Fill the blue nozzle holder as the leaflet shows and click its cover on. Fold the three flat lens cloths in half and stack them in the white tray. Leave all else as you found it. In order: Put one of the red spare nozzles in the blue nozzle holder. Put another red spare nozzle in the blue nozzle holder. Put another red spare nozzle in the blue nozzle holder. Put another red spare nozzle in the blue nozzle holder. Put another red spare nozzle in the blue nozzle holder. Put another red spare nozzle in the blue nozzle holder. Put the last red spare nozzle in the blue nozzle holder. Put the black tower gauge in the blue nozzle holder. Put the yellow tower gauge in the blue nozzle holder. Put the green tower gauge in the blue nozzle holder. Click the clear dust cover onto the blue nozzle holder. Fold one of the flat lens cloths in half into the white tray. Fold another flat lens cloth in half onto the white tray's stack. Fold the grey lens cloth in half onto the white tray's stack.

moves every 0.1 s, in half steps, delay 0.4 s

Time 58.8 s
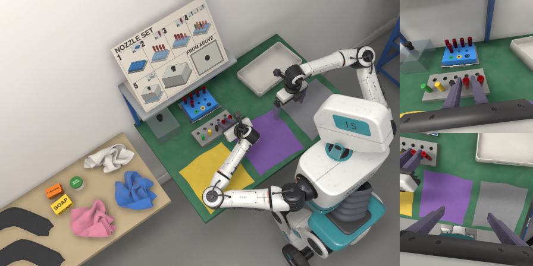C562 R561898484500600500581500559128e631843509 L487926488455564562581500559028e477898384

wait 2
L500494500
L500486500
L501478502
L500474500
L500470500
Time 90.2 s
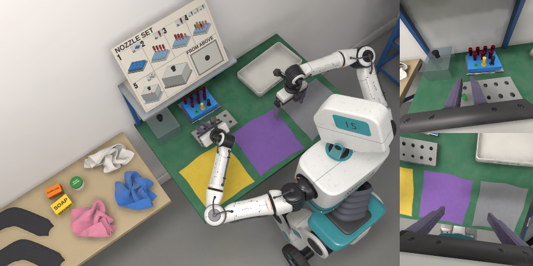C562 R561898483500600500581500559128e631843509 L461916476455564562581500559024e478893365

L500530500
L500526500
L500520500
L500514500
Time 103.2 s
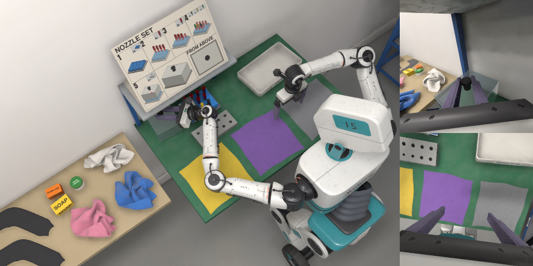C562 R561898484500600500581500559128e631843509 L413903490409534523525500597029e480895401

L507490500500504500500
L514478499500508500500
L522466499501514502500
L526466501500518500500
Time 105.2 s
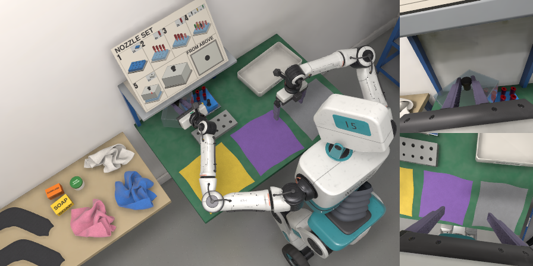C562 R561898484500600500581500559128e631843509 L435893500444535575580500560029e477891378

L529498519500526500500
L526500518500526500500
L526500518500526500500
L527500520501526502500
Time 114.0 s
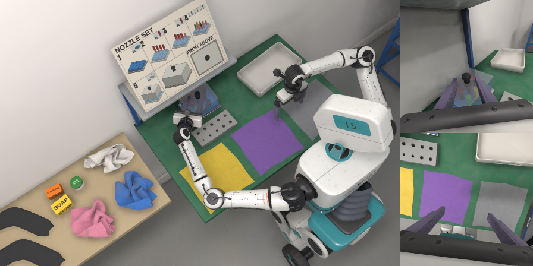C562 R561898484500600500581500559128e631843509 L457909510519534592598500480052e478903385

L493484423492488499500
L494486428493488500500
L494488435493488500500
L496490448493492500500
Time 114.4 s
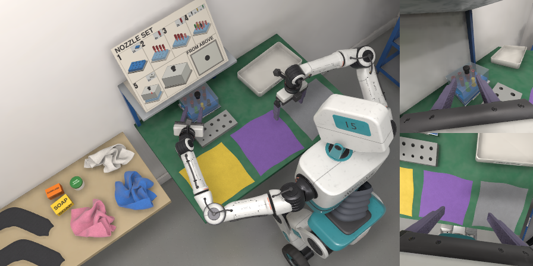C562 R561898484500600500581500559128e631843509 L455906494509540591600500490058e478898368

L497492462496494501503
L497496480
hold
hold
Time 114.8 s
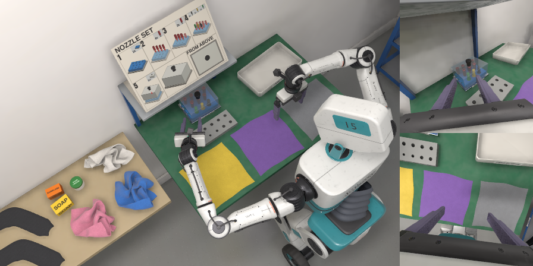C562 R561898483500600500581500559128e631843509 L454902477500546589600500500058e482892351

hold
hold
hold
R500496500 L500496500
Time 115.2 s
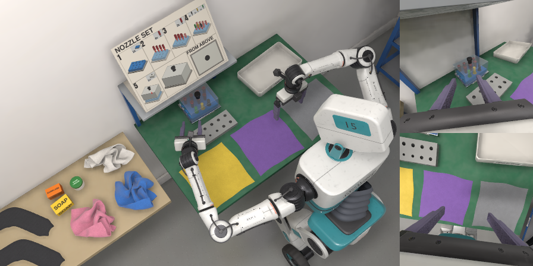C562 R561898484500600500581500559128e631843509 L453902475498546589600500502061e483892349

R500484500e500484500 L500486500e498482501
R500470500e498468501 L500470500e500464500
R500456500e500458500 L500456500e498456501
R500448500e499456498 L500448500e498458504
R500450500e499456498 L500450500e498458504
R500458500e500458500 L500458500e498458501
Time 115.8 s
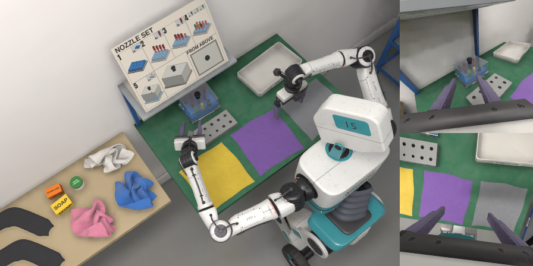C562 R561896484500600500581500559128e631840509 L453900475499546589600500502061e483888349

R500460500e500460500 L500460500e500458500
R500460500e500460500 L500460500e500460500
R500462500e500460500 L500460500e500460500
R500462500e500460500 L500462500e500460500
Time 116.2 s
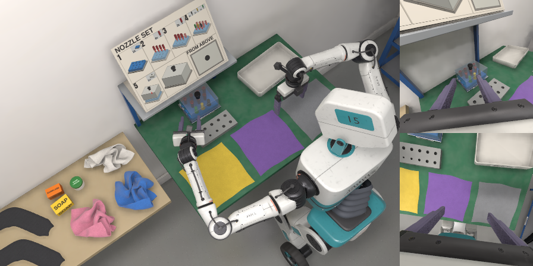C562 R561885484500600500581500559128e631830509 L453889475498547588600500502061e483879349

R500470500e500462503 L500470500e502460499
R500484500e500474503 L500484500e500472497
hold
hold
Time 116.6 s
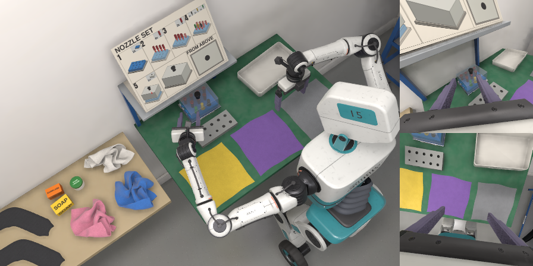C562 R561876484500600500581500559128e631821508 L453880475498547588600500502061e483870349

hold
hold
hold
B500500505
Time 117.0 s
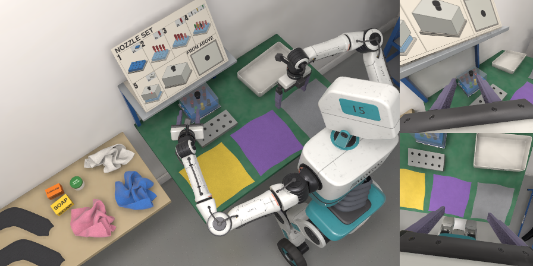C562 R561873484500600500581500559128e631818509 L453877475498547588600500502061e483866349

B500500518
B500500534
R498500497 L498500494 B500500548
B500500559
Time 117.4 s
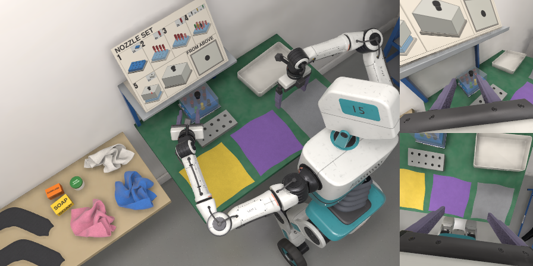C562 R561873484500600500581500559128e631818509 L453877475498546589600500502061e483866349

B500500567
B500500570
L499500498 B500500568
B500500562
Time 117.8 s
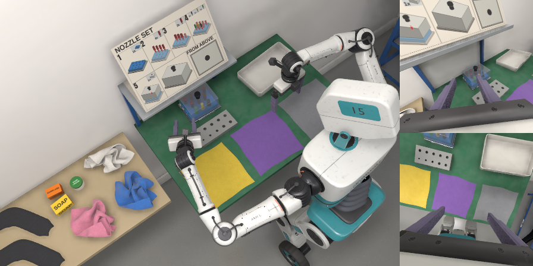C562 R553873477500600500574500567128e616818511 L446877456488547588599500513061e493866331

B500500554
L501500502 B500500542
L501500504 B500500527
R500500502
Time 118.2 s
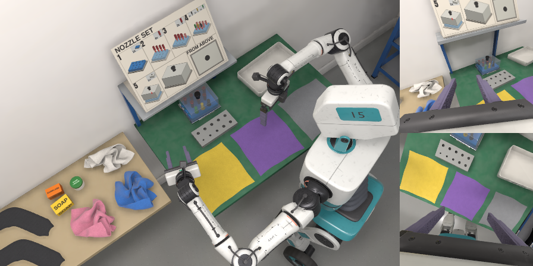C562 R539873463500600500558500581128e594818509 L439877420470546583594500533061e510866308

L499498506
hold
L500500500
hold
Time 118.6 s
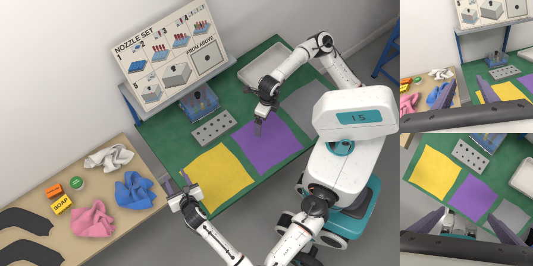C562 R533873455500600500549500587128e585818508 L439877402462546580590500543061e519866300

hold
R500500502
hold
hold
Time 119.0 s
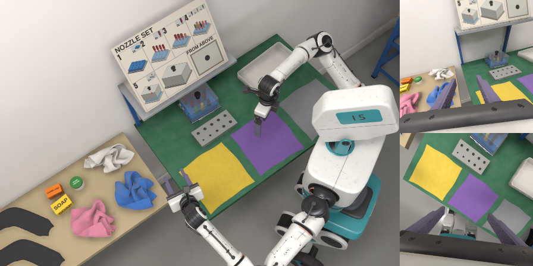C562 R533873456500600500549500587128e586818508 L439877402461546580590500543061e518866301

hold
E494508
E479531
E461560
E449579
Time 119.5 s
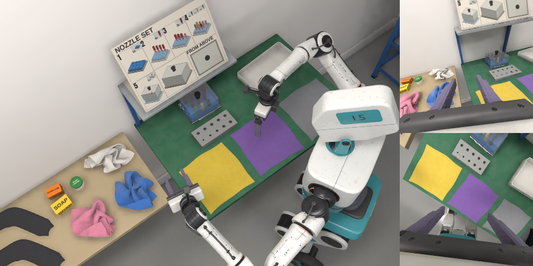C562 R533873456500600500549500587128e586818508 L439877402461546580590500543061e519866300

E450577
E465553
hold
hold
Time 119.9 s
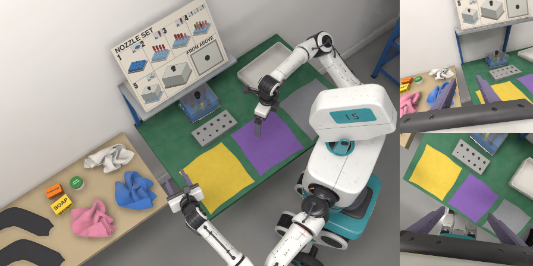C562 R533873456500600500549500587128e586818508 L439877402461546580590500543061e519866300

hold
hold
hold
hold
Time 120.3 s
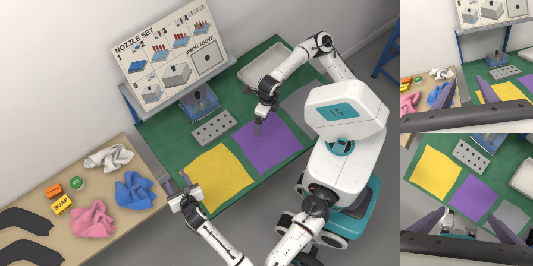C562 R533873456500600500549500587128e586818508 L439877402461546580590500543061e519866300

R496506497500506500500 L503506501496504502500
R492512497500514500494 L506512504492508502500
R488518495500520500500 L507518505487514502500
R485522492500526500489 L510522506484516503497
R482526491500530500500 L512526505482518504500
R481528494500532500494 L512528505482520504500
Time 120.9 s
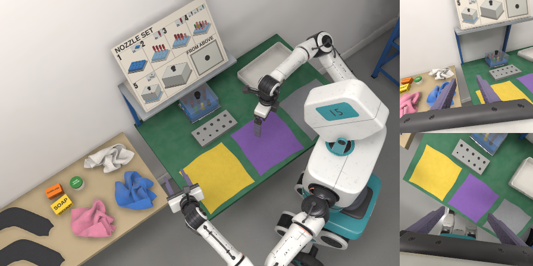C562 R532874455500600500552500586128e585818507 L439878402463548580591502542061e518867301

R480528492500534500500 L512528507482522504500
R480528492500534500495 L512528507480522505500
R482528491498534501500e491498487 L513528505480520505500
R482530491499534503495 L513528505480520505500
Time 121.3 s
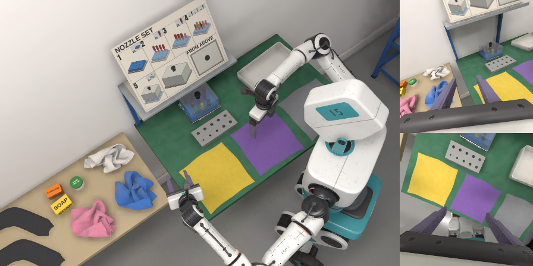C562 R530879454500600500566500575117e583819506 L441882404470555578595508531061e515867304

R482528491501532502500 L512526505480520505500
R482528491500532500495 L512526505480520505500
R480528492500532500500 L512528505479520503500
R480528492500532500495 L511528504481520503497
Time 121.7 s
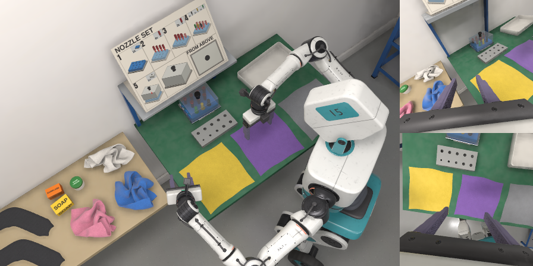C562 R525885452501600500583500556107e580819503 L444888405480565574598514514058e511868308

R480528492500534500500 L511528504482522504500
R482528491498534501495 L511528504480522505500
R482528491499532503500 L512528505480520505500
R480528492501532502495 L511526504480520505500
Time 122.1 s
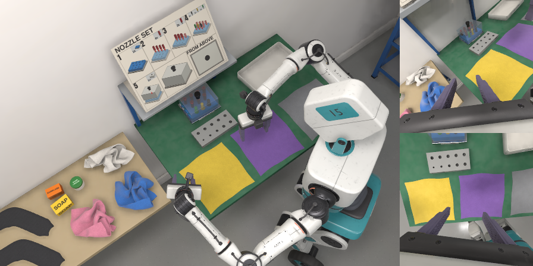C562 R521891450500600500594500533097e577820500 L446894406489575565598519496058e507869314

R480528490500534500500 L513526503480520505500
R482528491500534500495e486502480 L511526504480520505500
R482528491500532500500e488502479 L511528504480520505500
R482528491500532500495 L510526502480522505497
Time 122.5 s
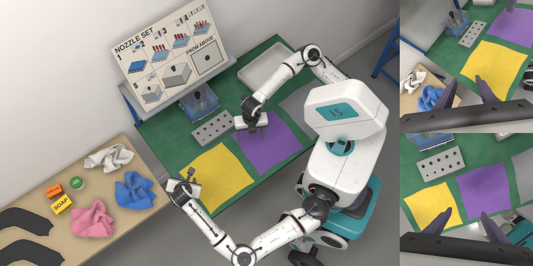C562 R517897448500600500600500508087e574822497 L449900407496583555595520477055e503869320

R480530492500534500500 L510526502480522505497
R480528492501534502495 L510526502482520504500
R482528491499532503500 L510526502482520504500
R482528491498532501495 L508526503480520505500e488494530
